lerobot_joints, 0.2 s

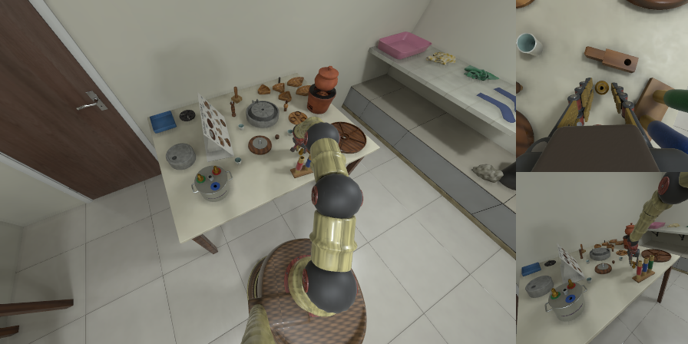R joints 11 54 34 49 -30 28 61, 813 -211 841, 25 -28 -92, -73 -68 1, 39. Torso joints 348. Camera 52 181 1826, 53 -6 -85, -11 -99 0
{"j1.pos": 10.6, "j2.pos": 53.8, "j3.pos": 34.4, "j4.pos": 48.7, "j5.pos": -29.9, "j6.pos": 27.8, "j7.pos": 61.4, "grip.pos": 29, "t1.pos": 348.3}

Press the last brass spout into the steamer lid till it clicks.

{"j1.pos": 10.6, "j2.pos": 54.2, "j3.pos": 34.7, "j4.pos": 48.4, "j5.pos": -30.3, "j6.pos": 27.3, "j7.pos": 61.8, "grip.pos": 29, "t1.pos": 348.3}
